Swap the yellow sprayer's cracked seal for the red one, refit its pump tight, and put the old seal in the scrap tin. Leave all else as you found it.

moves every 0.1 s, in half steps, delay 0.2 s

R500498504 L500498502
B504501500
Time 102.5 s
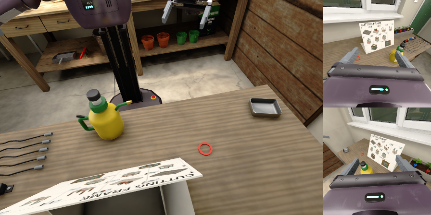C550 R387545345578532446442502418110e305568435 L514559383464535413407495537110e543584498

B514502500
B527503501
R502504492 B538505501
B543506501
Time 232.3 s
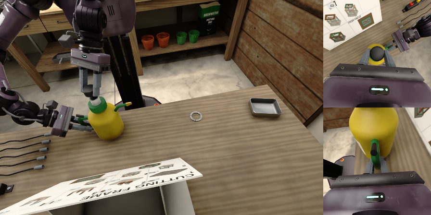C550 R421640346578562510513500401016e326582399 L437594346477585453410500543040e519505399

L502522504
L504520504
hold
hold
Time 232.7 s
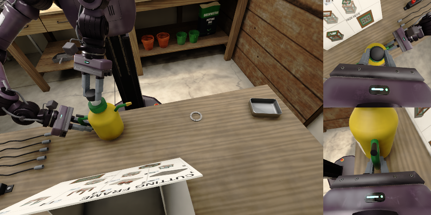C550 R421640346578562510513500401016e326582399 L437598346477585453410500543040e518507397

L504506504
R502498502500500500529 L504502504502500498522
hold
hold
hold
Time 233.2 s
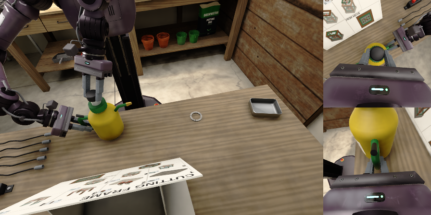C550 R421640346578562510513500401016e326582399 L437599346478585453410500543040e518507397

hold
hold
hold
hold
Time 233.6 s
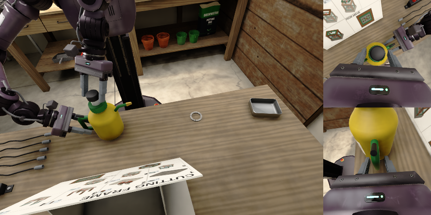C550 R422639346578562510513500401045e326582399 L438599347478586453410500543062e518507397

R498496502 L502494502
R488484502 L502476502
R476470499 L502456502
R464456497 L508440506500498500500e509472524
R458448497 L520436508502496500500e517470530
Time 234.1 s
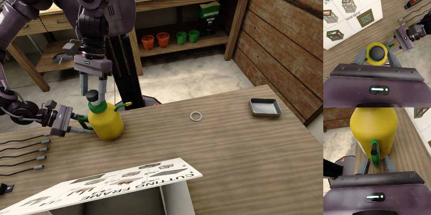C550 R420638346578562510513500401045e325581400 L438597346478586453410500543062e518506398

R454444497 L544458513502490500500e529482531
R454444497 L568486516504482500510
R456444495 L592514520504476500500
R456444495 L605528525504472500500
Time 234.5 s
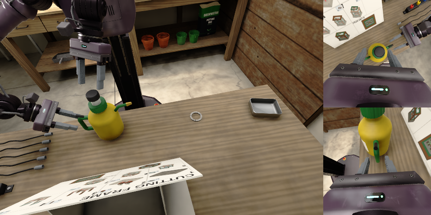C550 R411628345578562510513500401045e319574402 L442586348480586453408500539062e523501404

R456446497 L611534529504470498500e557518537
R460450499 L611534529504470498500e555520541
R468462499 L609534529502470498500e557526543
R480476499 L611534527502468498500e557532545
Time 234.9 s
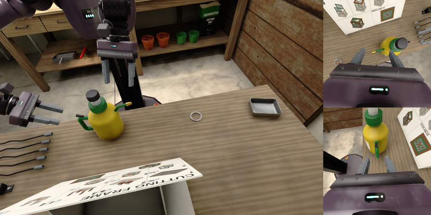C550 R401615343578562510513500401045e315566404 L464591353490588453402499520072e536504412

R492486500 L613534527500468498500e557538551
L613534527500470498500e561558556
L611534529500470500500
L611534529498470500500
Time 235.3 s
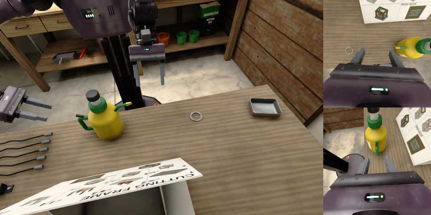C550 R395609342578562510513500401045e313563405 L489598358502588453400500496072e549511424

L607536527496470498500e542570571
L601538525496472498500e532568571
R500500502 L580548518496478498500e521560555
L556558509498486498500e511552530
